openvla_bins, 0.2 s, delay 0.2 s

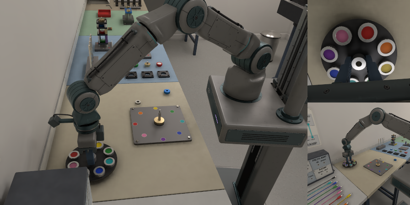R -194 168 790, -5 82 58, -15 -58 80, 28. Base. Camera 1490, 5 -81 -58

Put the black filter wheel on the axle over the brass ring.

155 103 142 128 120 123 0 128 128 128
